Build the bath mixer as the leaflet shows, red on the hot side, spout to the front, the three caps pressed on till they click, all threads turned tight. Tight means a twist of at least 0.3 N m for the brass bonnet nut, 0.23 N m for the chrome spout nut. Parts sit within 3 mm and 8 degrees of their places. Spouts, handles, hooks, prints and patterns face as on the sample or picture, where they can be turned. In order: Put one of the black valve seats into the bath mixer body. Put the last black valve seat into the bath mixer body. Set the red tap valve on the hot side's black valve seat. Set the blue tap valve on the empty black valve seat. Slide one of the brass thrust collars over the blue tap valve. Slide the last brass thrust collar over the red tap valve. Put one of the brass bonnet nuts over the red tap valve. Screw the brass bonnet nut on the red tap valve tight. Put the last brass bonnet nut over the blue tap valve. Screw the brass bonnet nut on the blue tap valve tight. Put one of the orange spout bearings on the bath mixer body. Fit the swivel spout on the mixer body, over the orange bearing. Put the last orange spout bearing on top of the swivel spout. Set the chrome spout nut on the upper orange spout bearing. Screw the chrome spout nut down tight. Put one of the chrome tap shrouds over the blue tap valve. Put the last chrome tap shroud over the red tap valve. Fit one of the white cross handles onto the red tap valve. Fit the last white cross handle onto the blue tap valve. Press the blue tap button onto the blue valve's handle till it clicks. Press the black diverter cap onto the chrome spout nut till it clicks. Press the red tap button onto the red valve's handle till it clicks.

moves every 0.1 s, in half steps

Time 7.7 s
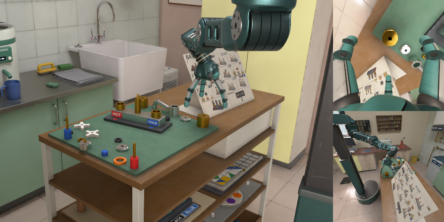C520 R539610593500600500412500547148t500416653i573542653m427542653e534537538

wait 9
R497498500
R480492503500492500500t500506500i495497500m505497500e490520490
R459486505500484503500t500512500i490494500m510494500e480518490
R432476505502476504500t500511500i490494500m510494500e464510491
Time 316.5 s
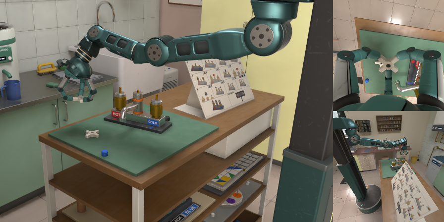C520 R421606574494600503586504550042t500471637i525514636m474515636e496553546

R500472500e502470501
R500470500i480489488m521487486e502470501
R500468500e503468499
R500466500e502466501
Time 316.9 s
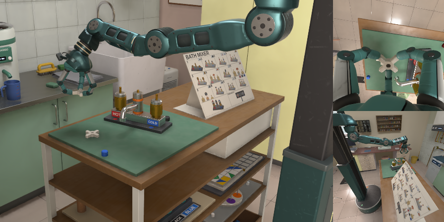C520 R421600574494600503586504550042t500471637i525514636m474515636e496546546

R500466500e503466499
R500466500e502466501
R500468500e502468501
R500468500e503468499
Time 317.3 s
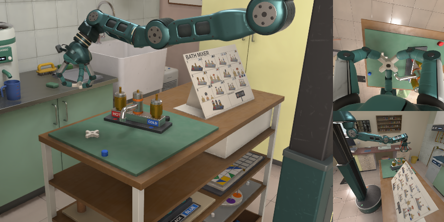C520 R421593574494600503586504550042t500471637i525514636m474515636e496539546

R500466500e503466499
R500466500e502466501
R502468501e502468501
R500466500e503466499
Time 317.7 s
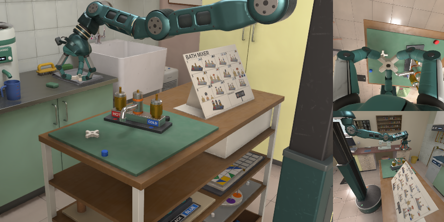C520 R421586574494600503586504550042t500471637i525514636m474515636e496532546

R500464500e502466501
R500466500e503466499
R500464500e502466501
R500468500e503466499
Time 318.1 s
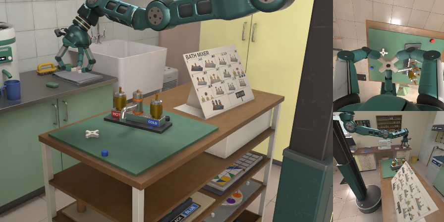C520 R421579574494600503586504550042t500471637i525514636m474515636e496525546

R500472500e502466501
R500478500e503468499
R500486500e503480499
Re503490499
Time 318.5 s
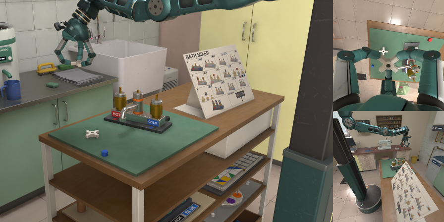C520 R421574574494600504586504550042t500471637i525514636m474515636e496519546

hold
hold
hold
R508492507500504500500
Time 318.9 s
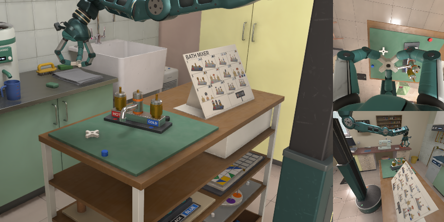C520 R421574574494600503587504550042t500471637i525514636m474515636e496518546

R519486513500512500500
R536498525500522500500
R549516536500530500500
R559528544500534500500
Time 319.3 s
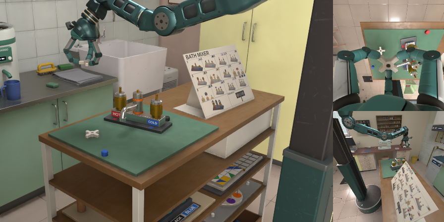C520 R429575580494600505594504534042t500471637i525514636m474515636e501530546

R561532544500536500500
R561536544500536500500t500513492i481490488m522486485
R559538544500536500500
R559540544500536500500i481490488m522486484
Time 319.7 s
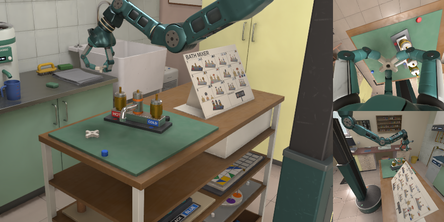C520 R442583589495600506600504509041t500472637i524514636m474515637e510543547

R559540544500536500500i481490488m522486484
R557540543500534500500i481490488m522486484
R552536539500530500500i481491488m522486484
R539528528500522500500i481491488m522486484
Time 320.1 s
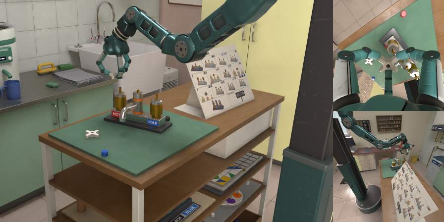C520 R453591598496600506599505485041t500472637i524514636m474515637e518551547

R525518519503516499500i480491488m522486484
R512508508i480491488m522486484
Ri480491488m522486484
R500500500500500500500i480491488m522486484
